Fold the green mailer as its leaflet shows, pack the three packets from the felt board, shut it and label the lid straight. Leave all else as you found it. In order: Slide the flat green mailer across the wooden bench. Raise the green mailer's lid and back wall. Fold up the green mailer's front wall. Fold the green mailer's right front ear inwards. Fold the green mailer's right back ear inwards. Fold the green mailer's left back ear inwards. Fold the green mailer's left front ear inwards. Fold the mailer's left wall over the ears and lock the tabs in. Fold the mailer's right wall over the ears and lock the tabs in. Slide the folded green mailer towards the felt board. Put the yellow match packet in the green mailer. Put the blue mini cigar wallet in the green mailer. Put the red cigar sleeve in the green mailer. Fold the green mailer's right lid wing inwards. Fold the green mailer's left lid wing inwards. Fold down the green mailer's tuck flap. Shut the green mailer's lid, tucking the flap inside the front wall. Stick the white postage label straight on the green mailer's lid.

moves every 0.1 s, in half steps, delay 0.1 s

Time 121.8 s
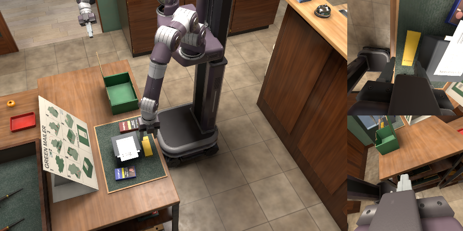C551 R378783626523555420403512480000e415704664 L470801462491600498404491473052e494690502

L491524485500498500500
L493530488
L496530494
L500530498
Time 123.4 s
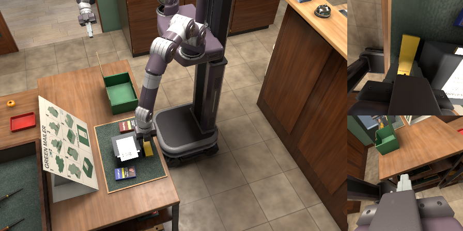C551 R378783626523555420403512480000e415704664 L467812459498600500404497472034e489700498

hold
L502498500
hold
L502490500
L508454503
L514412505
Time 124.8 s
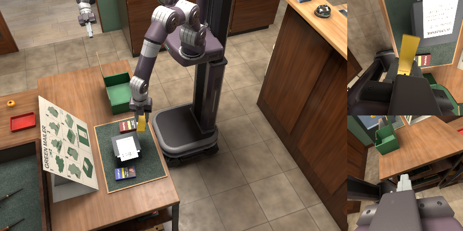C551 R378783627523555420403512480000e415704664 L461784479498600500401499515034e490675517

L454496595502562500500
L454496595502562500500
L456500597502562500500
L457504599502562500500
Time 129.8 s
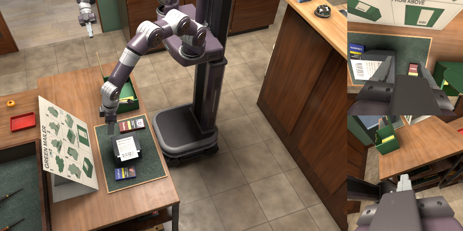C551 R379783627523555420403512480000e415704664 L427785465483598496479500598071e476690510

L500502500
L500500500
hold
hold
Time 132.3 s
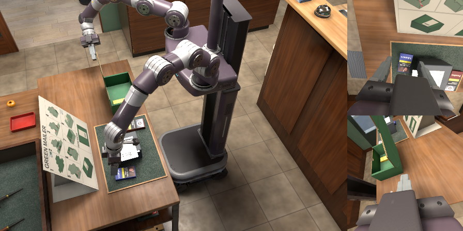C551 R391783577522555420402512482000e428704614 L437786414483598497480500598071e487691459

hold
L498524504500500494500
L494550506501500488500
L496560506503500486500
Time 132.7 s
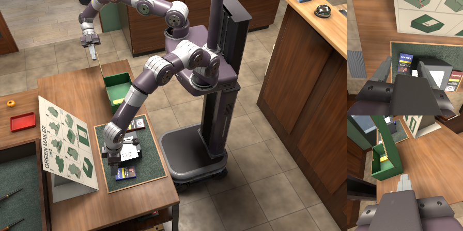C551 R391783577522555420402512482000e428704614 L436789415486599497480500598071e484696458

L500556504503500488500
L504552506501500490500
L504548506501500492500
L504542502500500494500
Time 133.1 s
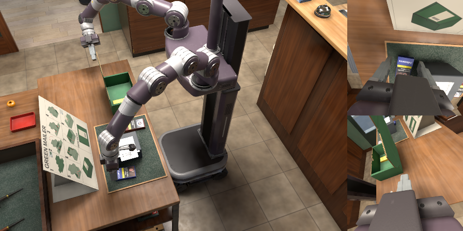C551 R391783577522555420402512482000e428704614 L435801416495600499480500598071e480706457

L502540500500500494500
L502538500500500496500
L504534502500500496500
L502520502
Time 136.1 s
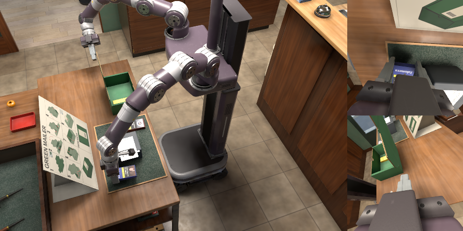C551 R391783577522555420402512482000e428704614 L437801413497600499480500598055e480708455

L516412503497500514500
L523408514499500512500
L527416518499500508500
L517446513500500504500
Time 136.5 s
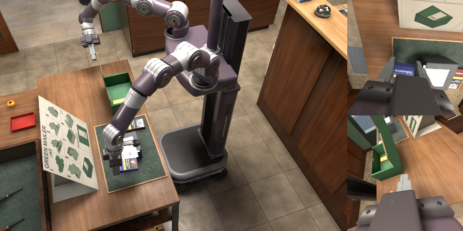C551 R391783577522555420402512482000e428704614 L441783415488599497480501598055e488689459

L508480505
hold
hold
hold
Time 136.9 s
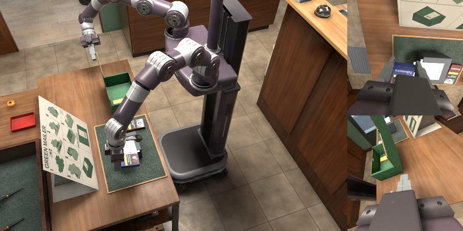C551 R391783577522555420402512482000e428704614 L441781415488599497480500598055e488687460

hold
L510498555500516498500
L519498607500530496500
L524498630498536494500
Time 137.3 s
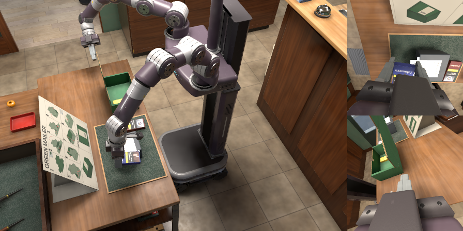C551 R391783577522555420402512482000e428704614 L443781426489599498491501600055e489682466

L524498632501536492500
L524500630501536490500
L524500628503536492500
L526500630503538492500
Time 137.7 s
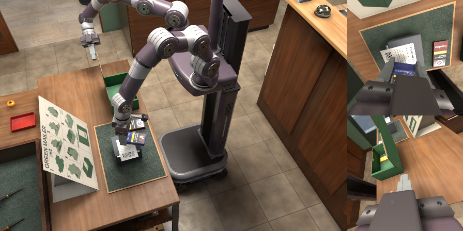C551 R391783577522555420402512482000e428704614 L447781453494600499517502598055e490673480

L526500630501538492500
L520500630501536492500
L512500627502536494500
L492502624502538496500
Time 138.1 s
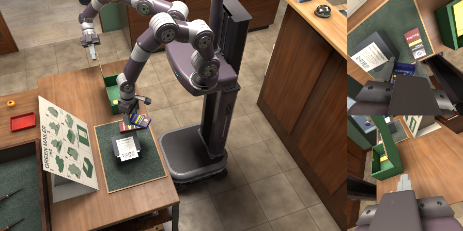C551 R391783577522555420402512482000e428704614 L450782481499600499543501590055e491669494

L472504622502538498500
L460506622502538498500
L456506621504538500500
L456506621504538502500
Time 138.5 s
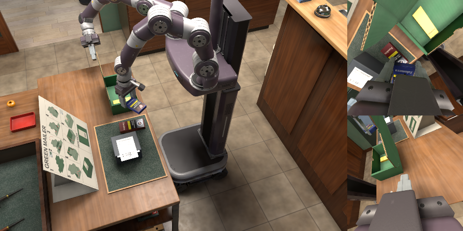C551 R391783577522555420402512482000e428704614 L442783507501600499566500575055e485671508

L456504621502538502500
L458504622502538500500
L456504621504538500500
L456506621504538500500
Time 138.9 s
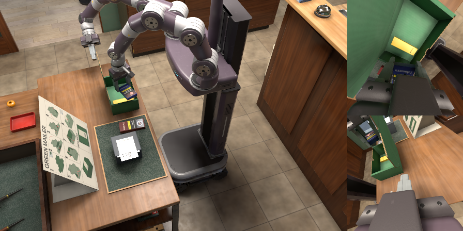C551 R391783577522555420402512482000e428704614 L433784533501600499585500553055e479677522

L458510616502538502500
L468534594502530502500
L480562565502520502500
L490592533502510502500
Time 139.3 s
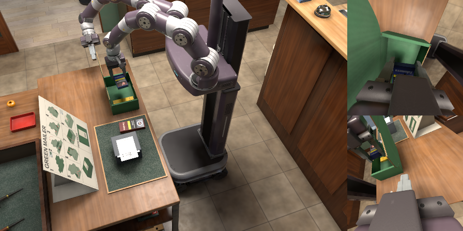C551 R391783578522555420402512482000e428704614 L425792553501600499594500534055e473689533

L497606510502504502500
L502592498
L502560498
L502528498
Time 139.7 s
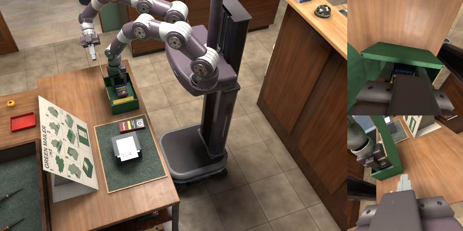C551 R391783577522555420402512482000e428704614 L424810554500600500595500532055e468702536

hold
L504500498
hold
hold
hold
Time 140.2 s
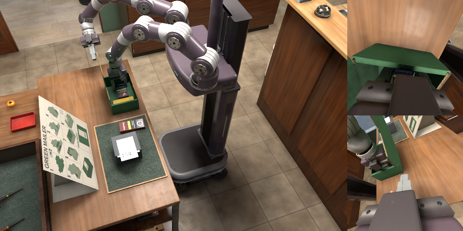C551 R391783577522555420402512482000e428704614 L424812554500600500595500532055e468703536

L502498498
L502498496
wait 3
L502498500500500500510
hold
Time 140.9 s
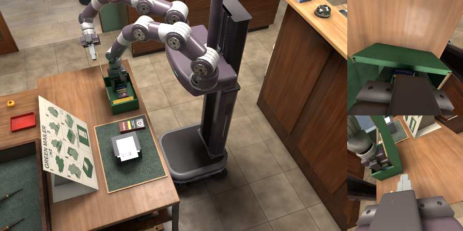C551 R391783577522555420402512482000e428704614 L424812554500600500595500532055e468703536

L502498498
hold
L502470498
L502420500
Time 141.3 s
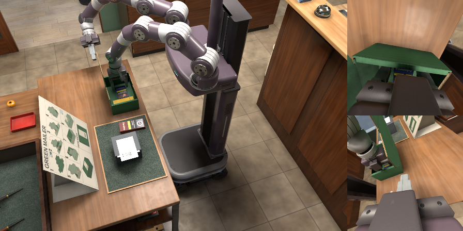C551 R391783577522555420402512482000e428704614 L424811554500600500595500532065e468701536

L502384496500498500500
L507382490500494500500
L512406469500480500500
L522448439500458498500
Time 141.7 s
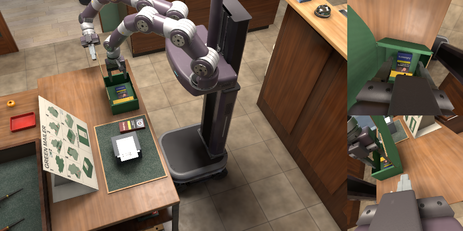C551 R391783577522555420402512481000e428704614 L425789552499600500593501536065e475685531

L530478416500442498500
L534490406500436498500
L534490404498434500500
L536490402498432500500
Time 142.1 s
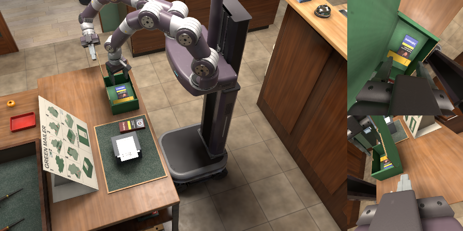C551 R391783577522555420402512482000e428704614 L431784535500600501571500571065e479677521

L536492402498432500500
L536494402498434498500
L539496394498434498503
L542500384498434500500
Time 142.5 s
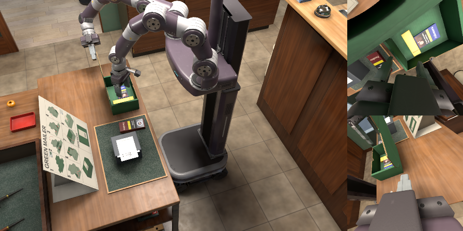C551 R391783577522555420402512482000e428704614 L438783514500600501529500596065e484672510

L542506380498434500511
L542512384498438500500
L532538410498454500511
L519580447498474500500
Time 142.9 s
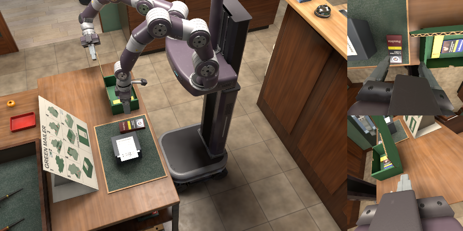C551 R391783577522555420402512482000e428704614 L446786490499600501484499599089e486673497

L508582476498490500500
L505544492
L504510498
hold
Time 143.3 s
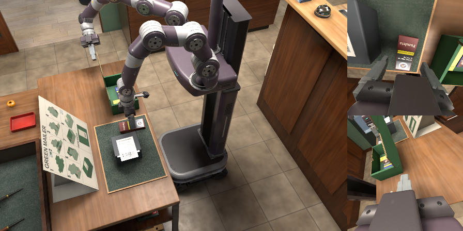C551 R391784577522555420402512482000e428704614 L448799486500600500476500597089e480680494

hold
hold
L496528500
L494554500
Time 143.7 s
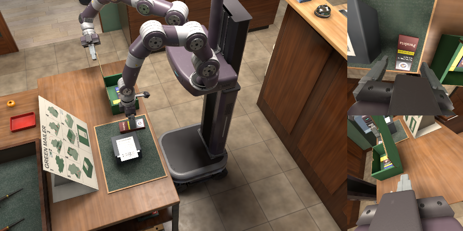C551 R391783577522555420402512482000e428704614 L448799486500600500477500597089e479682494

L496560498
L500552498
L502530500
hold
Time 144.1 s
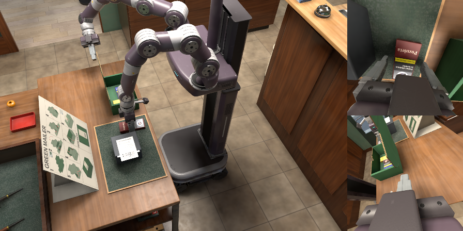C551 R391783577522555420402512482000e428704614 L447811486500600500477500597089e474690493

hold
hold
hold
L502500498500500500460
L502500498500500500460
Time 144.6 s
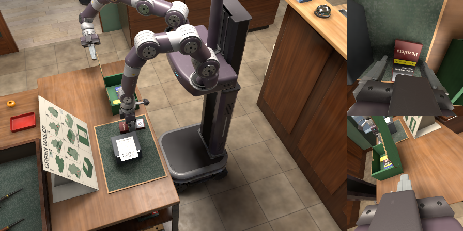C551 R391783577522555420402512482000e428704614 L447811486500600500477500597089e474690493

L502498498500498500460
hold
hold
L502500500500502500460
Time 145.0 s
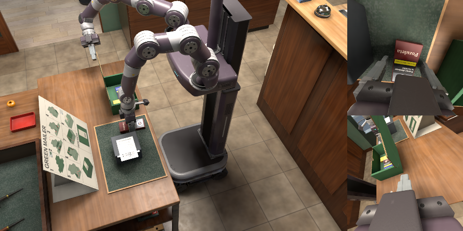C551 R391783577522555420402512482000e428704614 L447811486500600500476500597060e474690493

L502500500500502500490
L502498500500500500490
L502498500500500500490
hold
hold
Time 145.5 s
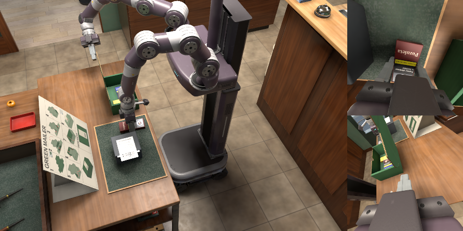C551 R391783577522555420402512482000e428704614 L447811486500600500476500597056e474690493

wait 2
L502452498
L502406500502504500500
L502406506502520500500
L501430512500538498500
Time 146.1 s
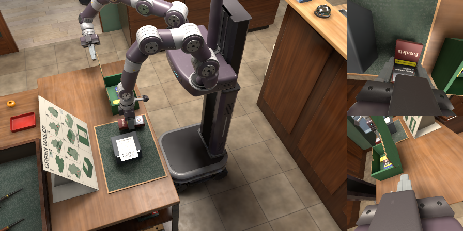C551 R391783577522555420402512481000e428704614 L446799486499600500479500598056e480680495

L499450518500552498500
L497462520500562500500
L497468522500564500500
L497466522500566500500
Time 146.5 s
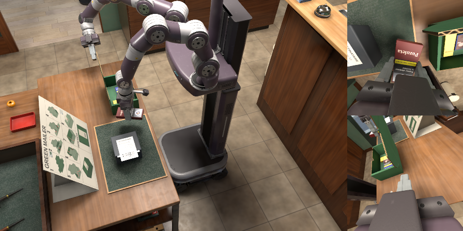C551 R391783577522555420402512482000e428704614 L446789490500600500519501598056e484674499

L496468526502564500500
L494474536502562500500
L480486561500556500500
L466496588500550500500
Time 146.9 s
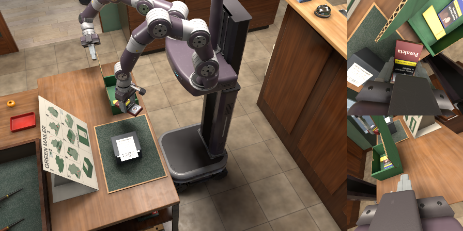C551 R391783577522555420402512482000e428704614 L444784497500600500562500578056e485671504

L459502604502548500500
L459506608502546500500
L459506608502546500500
L461512602502544500500
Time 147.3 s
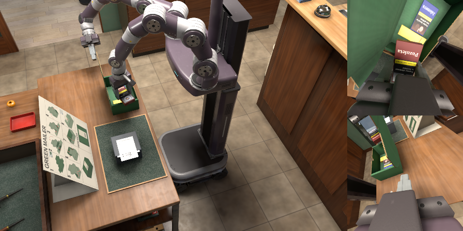C551 R391783577522555420402512482000e428704614 L435784519501600499586500552056e480676516

L471536576502534502500
L483566545502520502500
L493584518
L500588502502502502500
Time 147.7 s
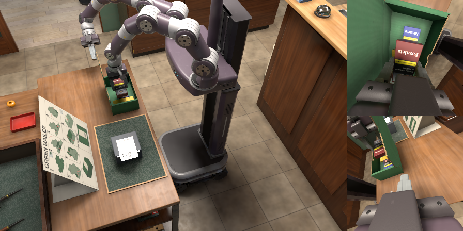C551 R391783577522555420402512482000e428704614 L429794534501600499595500531056e473687523

L502570496
L502546496
L502522496
hold
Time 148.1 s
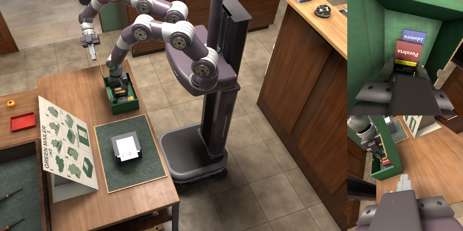C551 R391783577522555420402512482000e428704614 L429808533500600500595500531056e469695524

hold
hold
L502500498
L502502500
hold
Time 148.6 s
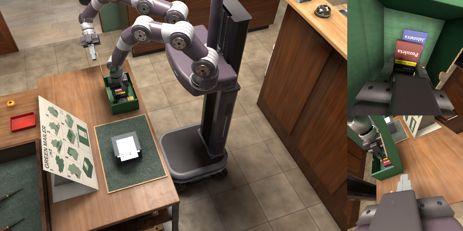C551 R391783577522555420402512482000e428704614 L429808533500600500595500531056e469695524

hold
hold
L504500498
L504502498
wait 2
R504504472
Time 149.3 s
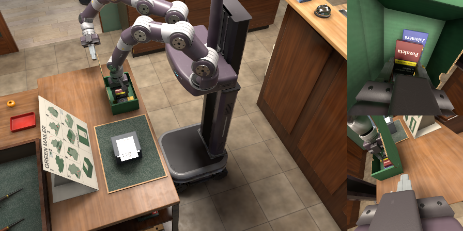C551 R391783577522555420402512482000e428704614 L429809533499600500595501531056e469695524

R507508448500500502500
R508510436
R512508443500500504500
R530502470497498510500
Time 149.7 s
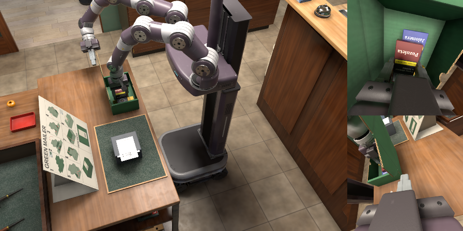C551 R392786566521555420402511481000e427703607 L429809533500600500595500531056e469695524

R548494497493496516510
R550494503493494522508
R540496495492494524512
R535498482495492516500
